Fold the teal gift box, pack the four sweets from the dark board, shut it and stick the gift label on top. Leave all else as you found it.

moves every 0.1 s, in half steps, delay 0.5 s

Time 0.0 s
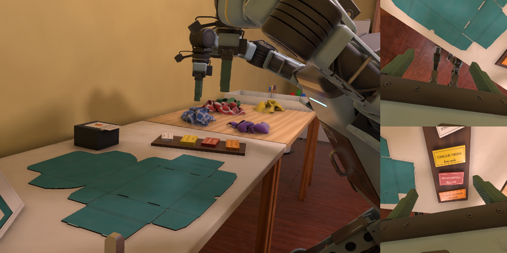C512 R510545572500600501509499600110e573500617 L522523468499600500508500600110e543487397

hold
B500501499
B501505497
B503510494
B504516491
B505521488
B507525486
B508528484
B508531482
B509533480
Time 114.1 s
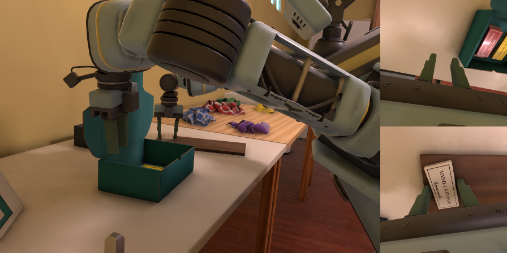C512 R483588588500600500600500506052e556523567 L466553424505599513530486594030e502497351

hold
R500498500500500500497
R500486500
R500472500
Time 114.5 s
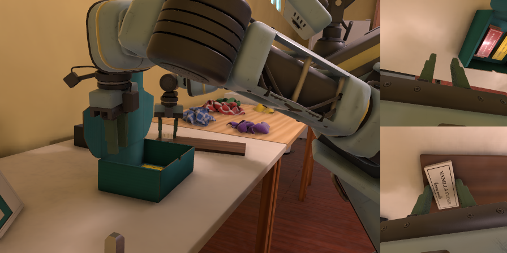C512 R483588588500600500600500506046e556523567 L466553424505599513530486594030e502497351

R500456498
R500450498
R500466500
hold
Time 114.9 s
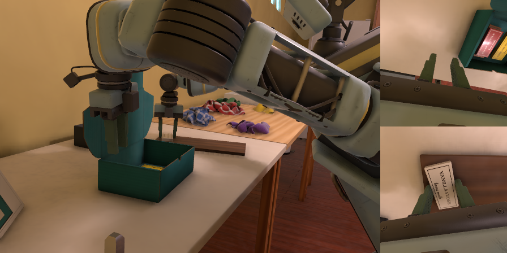C512 R483587588500600500600500506044e556523567 L466553424505599513530486594030e502497351

R500500500
hold
R501496496500498500500
R509480471500490500500
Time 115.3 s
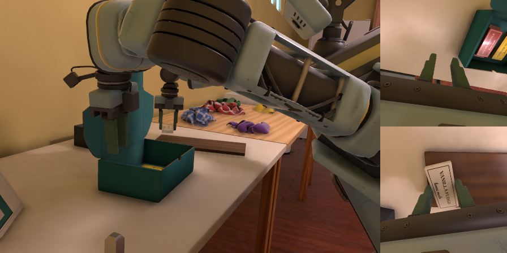C512 R483578588500600500600500506044e557519567 L466553424505599513530486594030e502497351

R521466443500482500500
R532466420500474500500e549466531 Le500502500
R537476408500468500500e546470526
R538482404500466500500e536478520
R538482402500468500500e526486514
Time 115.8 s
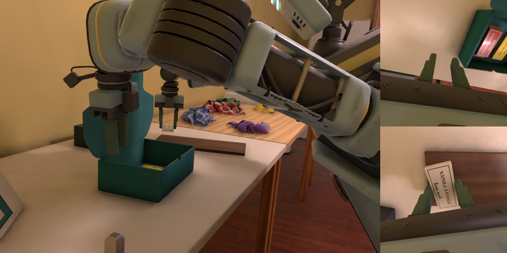C512 R483578588500600500600500506044e557518567 L466553424505599513530486594030e502497351

R538482402500468498500e518488508
R537486400500466498500e509488502
R533482401498466500500e504486499
R529484402498466499500e492486492
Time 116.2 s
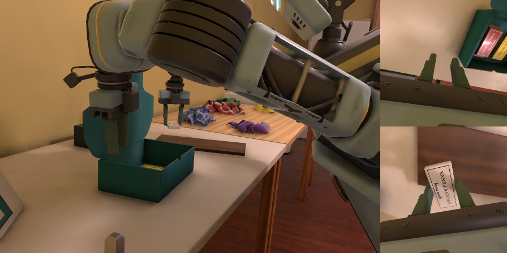C512 R489572572500600501597500524044e566512573 L466553424505599513530486594030e502497351

R515488404500466498500e475486481
R497492404500466500500e460486471
R478496404500464500500e444490458
R465498408500464498500e436498450
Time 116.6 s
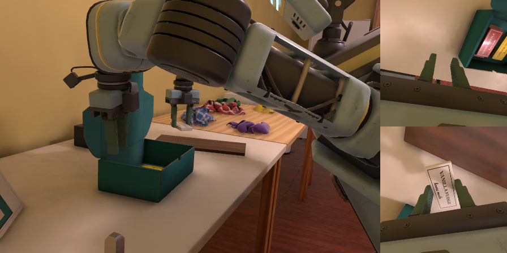C512 R497568551500600501588500547044e571509575 L466553424505599513530486594030e502497351

R459500407500464498500e434498442
R457500408498464500500e438500439
R457502410498464500500e438502433
R458508414500468500500e444504431
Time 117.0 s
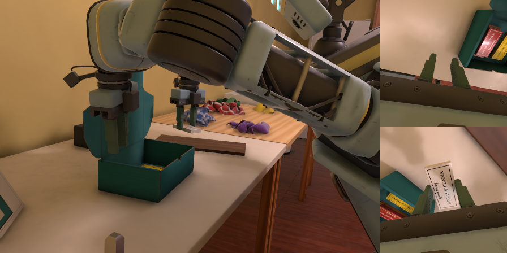C512 R501565530500600501573500568044e566506571 L466553424505599513530486594030e502497351

R462526423500476500500e449516436
R465544434500482502500e457524445
R475564457e470532462
R483576473e478540477 Le500500500
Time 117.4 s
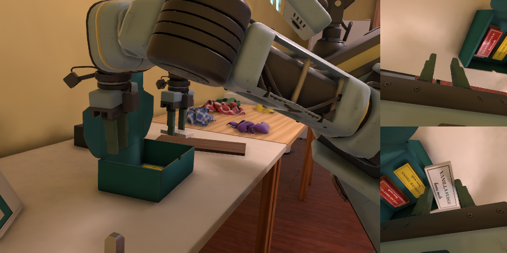C512 R494565513500600501555499583044e552506559 L466553424505599513530486594030e502497351

R491570488e486536487
R495556497
R500534502
hold
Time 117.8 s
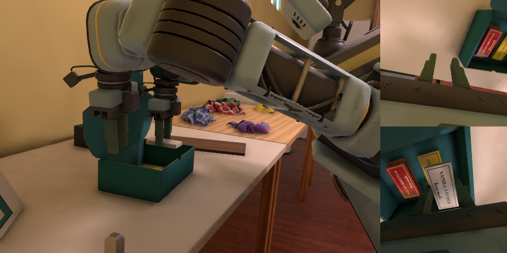C512 R484570493500600500535499594044e541508545 L466553424505599513530486594030e502497351

hold
hold
R500494500500498500516 L506482523504514501540
R500484500 L513466546507528502540
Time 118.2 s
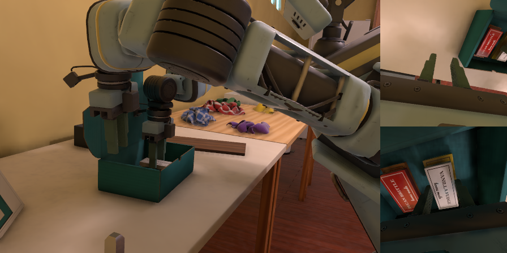C512 R482585490500600500534500594044e537516541 L466553424505599513530486594030e502496351

R500460500 L516458556507534504540
R500438500 L516458556507534504540e486500536
R502420501500496500500 L515458554507534504500e486504536
R503414505498492500484 L512460550505532505532
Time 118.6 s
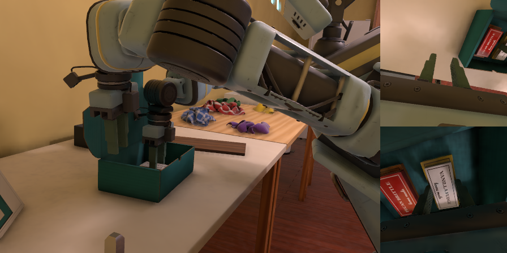C512 R482586490500600500534500594044e537517542 L466553424505599513530486594030e502497351

R510424514497484503500e518458516 L499460546506530507500
R514440523497474505500e523470527 L481462540505530511500
R515454529495468505500e528482536 L458464531504528517500
R516464531495464505500 L438466524504524524500e490506533
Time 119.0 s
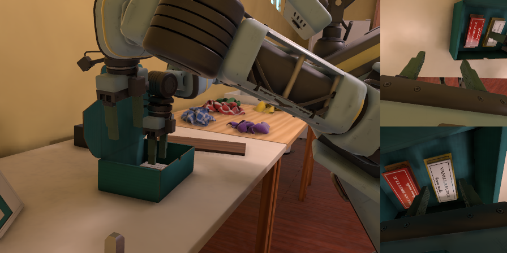C512 R482578490500600500533500594060e538513542 L469545435505598517551483584079e500495358

R518466531495462505500 L429466520502522526500
R518466531495462505500 L432472515502520524500
R518464533495462505500 L457480511502514516500
R520464532495464505500
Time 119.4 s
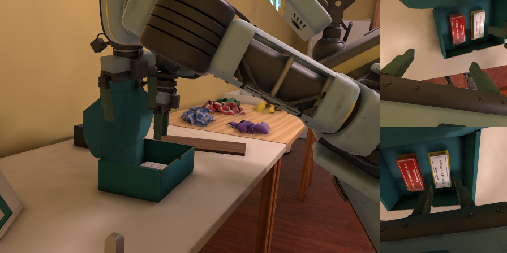C512 R484562493498600498522502598044e542505545 L468536445504598519570484569110e498494366

R520464530493464506500
R520466530493462506500
R518466531495462505500
R518466531495462505500e529492524
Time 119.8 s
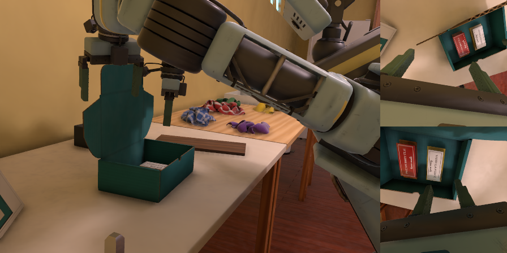C512 R487554499495600493494506600044e548504554 L454529449490597521583496555110e496494373

R515466529495462505500
R508466531496464507500
R491470531496464507500
R472474530496464507500
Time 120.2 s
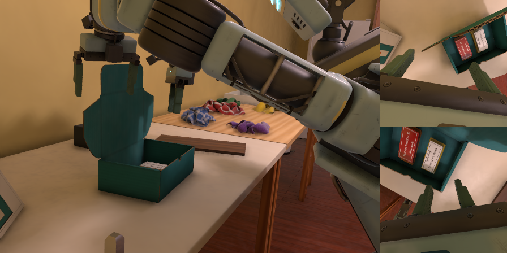C512 R491546506493599487466510594044e555504561 L453528450488597522585498553110e496494374

R453476528498462507500
R441478529498462509500
R437480528498462509500
R437480528498464509500
